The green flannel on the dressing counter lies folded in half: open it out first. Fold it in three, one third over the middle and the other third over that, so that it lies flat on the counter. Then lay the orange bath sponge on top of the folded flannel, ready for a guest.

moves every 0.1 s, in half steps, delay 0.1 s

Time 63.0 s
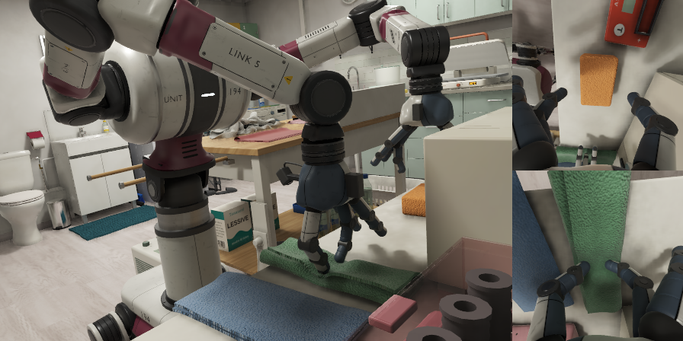C511 R522562385500600501573500568022t500479645i523602629m500519646r477603629e453467380 L583547446500600500574500432093t500556645i523398629m500446647r477397629e581466522

R508486470
R505456484m500500501
R490434489t500490501m500510501
R470428484t500491500m500509500e456462492
R447436471e433466484
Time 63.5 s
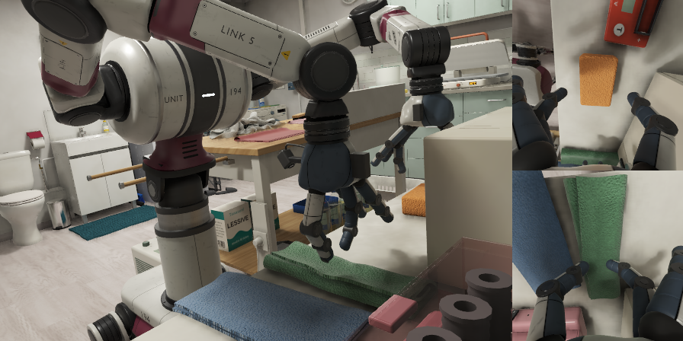C511 R521551380500600500573500568034t500474645i523602629m500525647r477603629e447461380 L583547446500600500574500432093t500556645i523398629m500446647r477397629e581466522

R428444457e421468481
R417448451e411472482
R413450451e407478484
R413450451e408482490
R413454451e411486494
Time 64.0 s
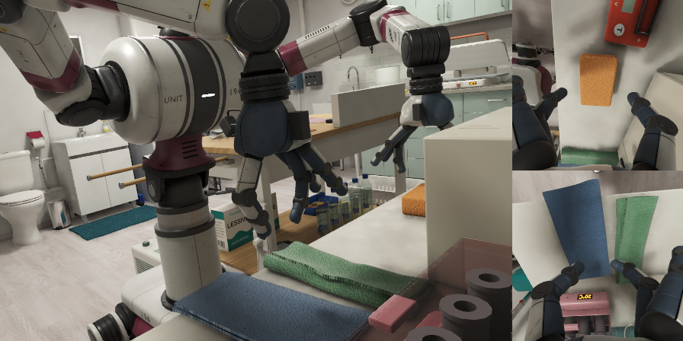C511 R499537368500600500573499568040t500470645i523602629m500528647r477603629e424454375 L583547446500600500574500433093t500556645i523398629m500446647r477397629e581466522

R415450452e414488500
R412452452e418496500
R424458455e428498504
R442466465e447502503
R463478480
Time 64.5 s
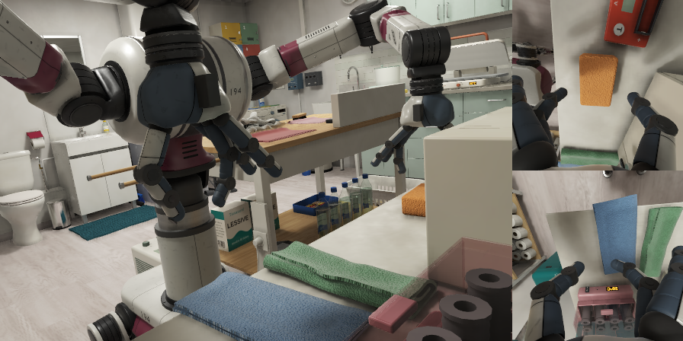C511 R479525356500600501573499569040t500470645i523602629m500528647r477603629e403453375 L583547446500600500574500432093t500556645i523398629m500446647r477397629e581466522

R485490491
hold
hold
hold
L499512502t500499500m500501500
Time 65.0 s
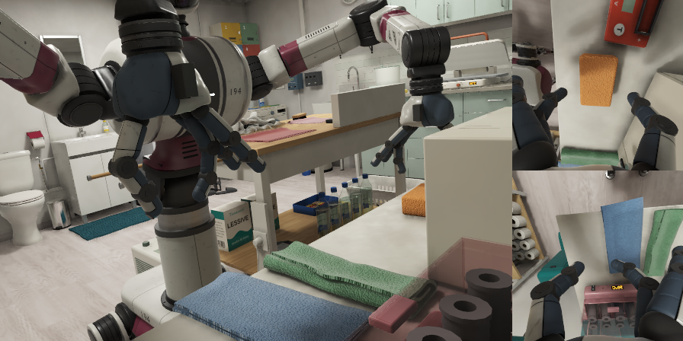C511 R477524355500600501573500568040t500470645i523602629m500528647r477603629e401453376 L583547446500600500574500432093t500556645i523398629m500446647r477397629e581466522

L499526502500498500500t500496500m500504500
L501540503t500495500i500501501r500501501
L500546500t500493501i500504504m500508501r500505504
L499548502t500501500i500499500m500502500r500500501
L500544500t500498500i500501501m500506500r500501501
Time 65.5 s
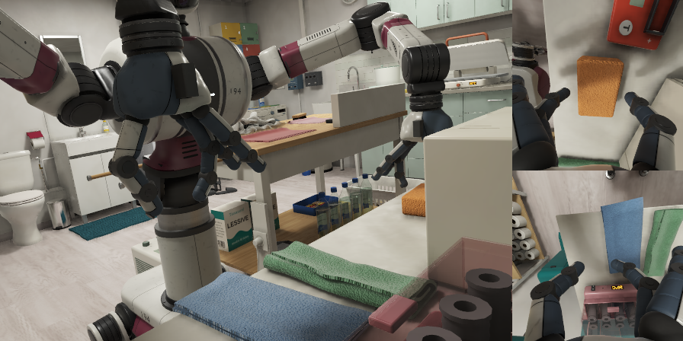C511 R477524355500600500573500568040t500470645i523602629m500528647r477603629e401453376 L583557446500600501574500433081t500551645i523399631m500452647r477400631e582469520

L500534500t500501500i500499498m500498500r500497498
L500524500t500498500m500503500
L500514500t500490500m500510500r500499499
Lt500488500
Lt500489500m500511500
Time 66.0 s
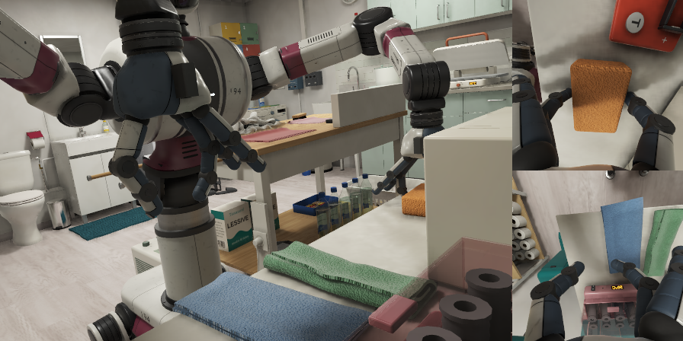C511 R477524355500600500573500568040t500470645i523602629m500528647r477603629e401453376 L583563446500600500574500433068t500545645i523402633m500460647r477398629e582472519

Lt500493500m500505500
Lt500497500m500505500
Lt500496500
Lt500495500
hold
Lt500499499m500503499
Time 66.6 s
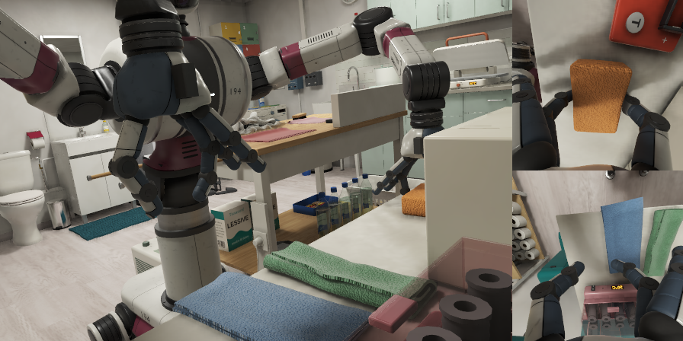C511 R477524355500600501573500568040t500470645i523602629m500528647r477603629e401453376 L583563446500600500574500433056t500538645i523402633m500464647r477398629e582472519

Lt500496499i500497498m500509498r500503503
Lt500495499i500501501m500511498r500506505
Lt500494499i500504503r500506505
Lt500494499i500506504m500508499r500506505
Lm500505500r500506505
Lt500496500i500504503m500503500r500506504
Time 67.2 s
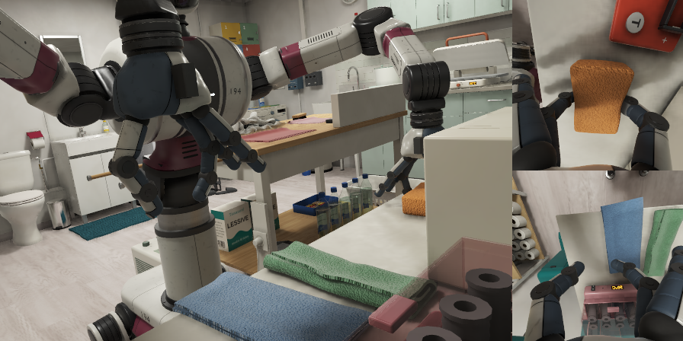C511 R477524355500600501573500568040t500470645i523602629m500528647r477603629e401453376 L583563446500600500574500433046t500535644i523406636m500472646r477404635e582472519

Lt500497500i500503502r500501500
L500498500t500498501i500501500m500502500r500497498
L500490500t500499500i500497498r500497498e502502508
L500480500i500495496m500501500r500497498
L499468502i500494496r500496497
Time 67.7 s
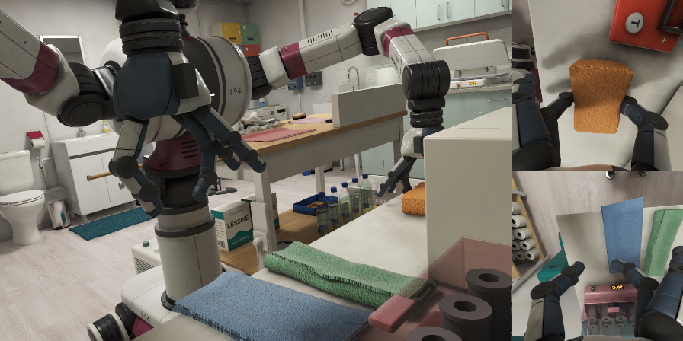C511 R477524355500600501573500568040t500470645i523602629m500528647r477603629e401453375 L583562446500600500574500433046t500535645i523407637m500471647r477405635e583472520

L500458500i500496497r500494495
L500462500i500496497
L500474500r500497497
L500486500i500498498
hold
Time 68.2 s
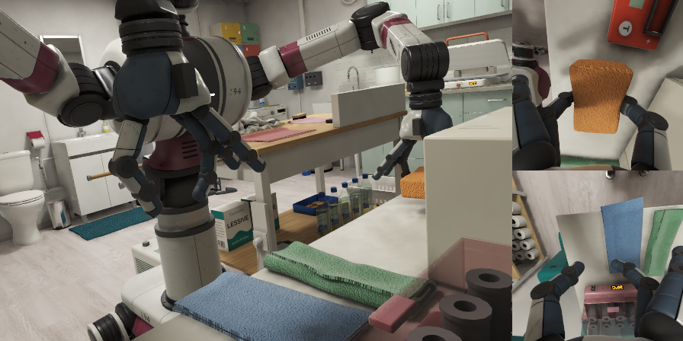C511 R477524355500600501573500568040t500470645i523602629m500528647r477603629e401453375 L583553447500600500574500433047t500535645i523401632m500470647r477400631e582468521

hold
Li500499499
L498502496500498500500t500499500
L486500485500490500500
L470498468500478500500
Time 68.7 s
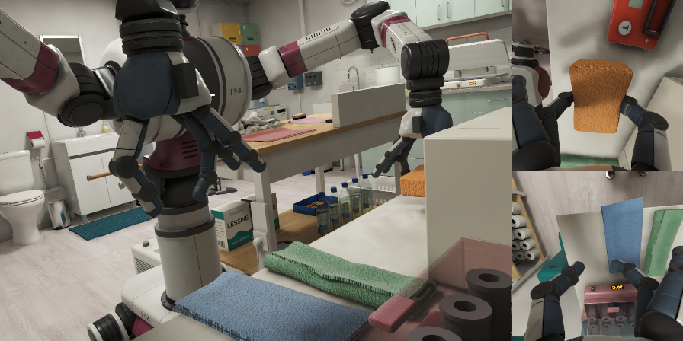C511 R477524355500600500573500568040t500470645i523602629m500528647r477603629e401453375 L582553445500600500576500435047t500535645i523400631m500470647r477399631e581467520

L452496448500464500500i500499500e487496448
L438496433500456500500
L430498426498452499500
L428496425498450499500
L430496426500450500500
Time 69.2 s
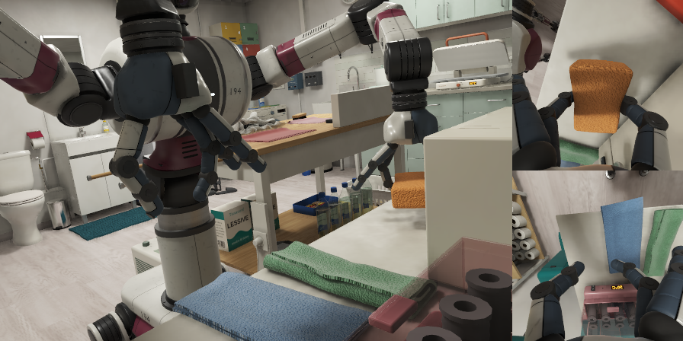C511 R477524355500600500573500568040t500470645i523602629m500528647r477603629e401453376 L566552428501600500595499470047t500535645i523399631m500470647r477399631e575464501

L430496426499450502500i500499499e459498424
L429496428497450501500e457502428
L431496429497450501500e452502428
L430496426500450500500i500501500e443502427
L431496424500450500500e440506429
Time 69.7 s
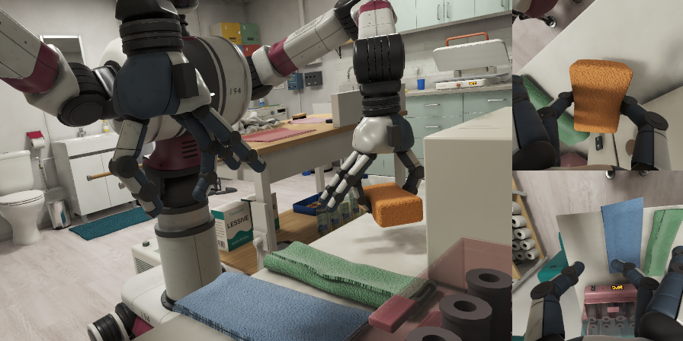C511 R477524355500600500573500568040t500470645i523602629m500528647r477603629e401453375 L547551408500600501599500516047t500535645i523399630m500470647r477399631e562464481

L430496426498450499500e435508433
L431496429497450501500e435512438
L432496427497450501500e428518437
L433500428500452500500i500499500e424524443
L444510441498460499500e435528452
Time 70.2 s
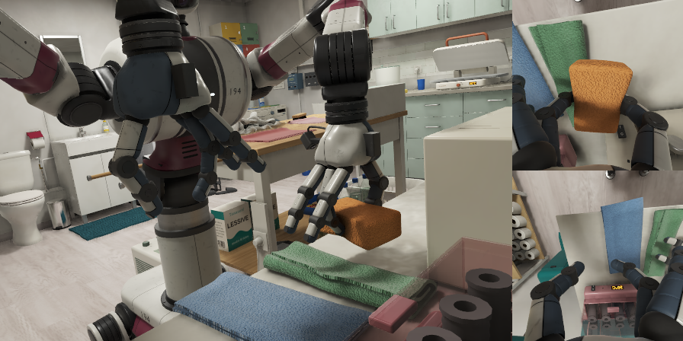C511 R477524355500600500573500568040t500470645i523602629m500528647r477603629e401453376 L529550388500600501581499559047t500535645i523399630m500470647r477399631e543469463

L461522460498472499500
L482530480497486501500
L493534491
L499528497
L500520500500500500500
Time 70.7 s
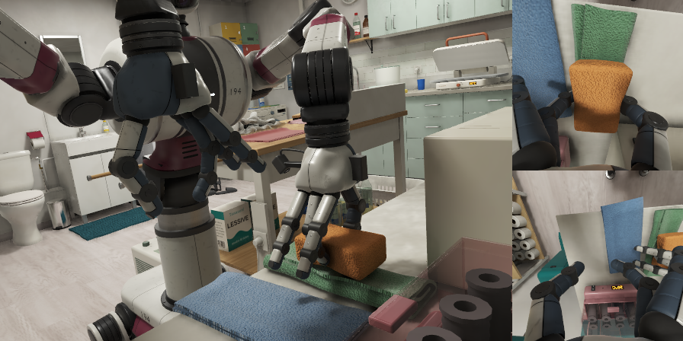C511 R477524355500600501573500568040t500470645i523602629m500528647r477603629e401453376 L523557383500600500572500569047t500535645i523399630m500470647r477399631e536475458

L502510501
R500500500
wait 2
Lt500501500m500499500
Lt500506500i500500499m500493500r500499499
Lt500512500i500499499m500485500r500498499
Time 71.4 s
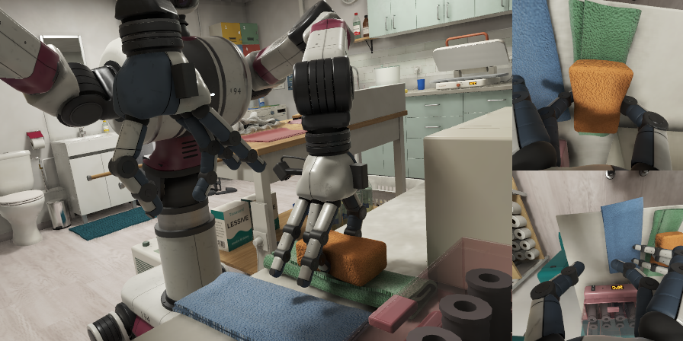C511 R477524355500600501573500568040t500470645i523602629m500528647r477603629e401453376 L523559383500600500572500569050t500536645i523399631m500468647r477399630e536476458

Lt500513500m500484500
hold
Lt500506500
hold
hold
L500494500t500506500m500494500
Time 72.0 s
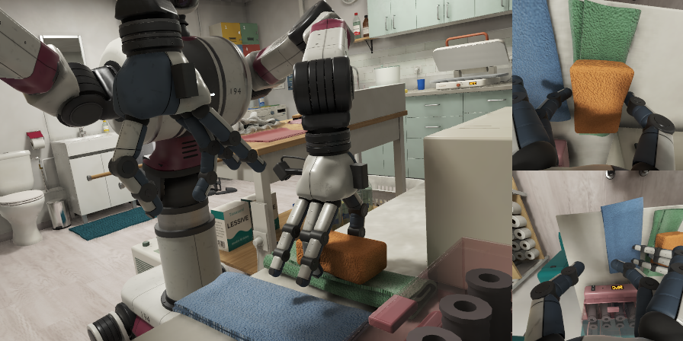C511 R477524355500600501573500568040t500470645i523602629m500528647r477603629e401453376 L523559383500600500572500569079t500549645i523398629m500452647r477397629e536476458

L500480500
L502462501
L502446504
L507438516t500506500m500495500
L516436533
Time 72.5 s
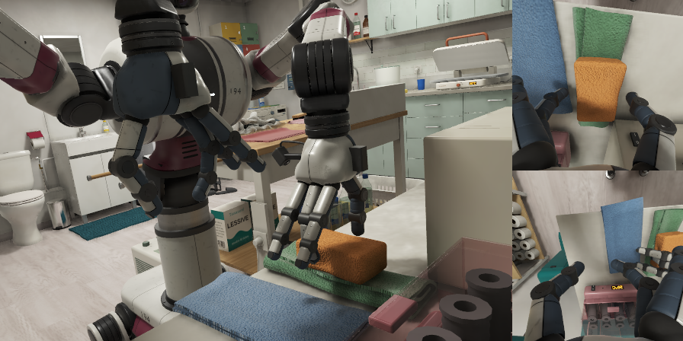C511 R477524355500600501573500568040t500470645i523602629m500528647r477603629e401453376 L524550383500600500572500569089t500554645i523398629m500447647r477397629e537469460

L528440551e545442545
L537446566e558444560
L544452575
L543454577
L542454578
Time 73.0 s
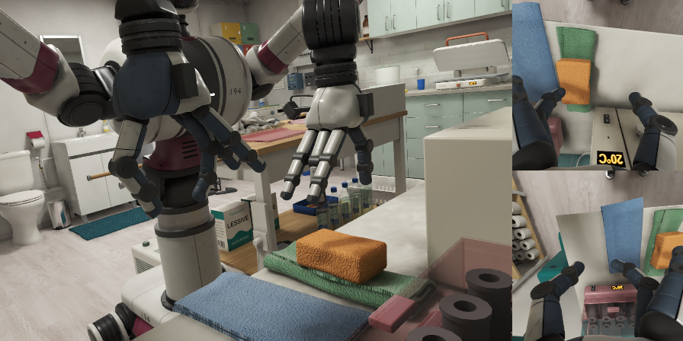C511 R477524355500600501573500568040t500470645i523602629m500528647r477603629e401453376 L532535399500600499572500569098t500559645i523398629m500443647r477397629e551453476

L542452578
L538458569e540470570
L531468553e526480555
L520482533e516488533
L508492514
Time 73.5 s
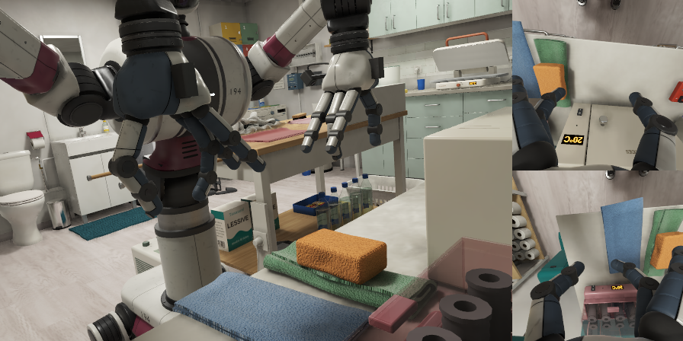C511 R477524355500600501573500568040t500470645i523602629m500528647r477603629e401453376 L542524417500600499572501569098t500559645i523398629m500443647r477397629e559445492

hold
hold
hold
hold
hold
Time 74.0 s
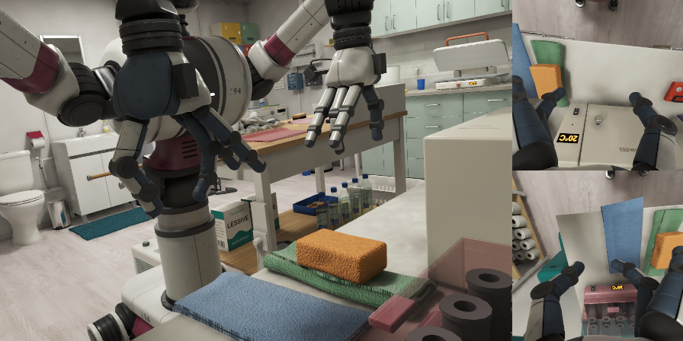C511 R477524355500600501573500568040t500470645i523602629m500528647r477603629e401453376 L542524418500600500572500569098t500559645i523398629m500443647r477397629e559445493

L500500500
hold
hold
hold
hold
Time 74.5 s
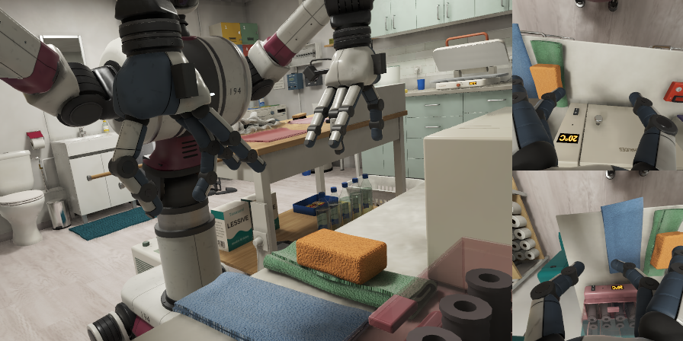C511 R477524355500600501573500568040t500470645i523602629m500528647r477603629e401453376 L542524418500600500572500569098t500559645i523398629m500443647r477397629e559445493

done
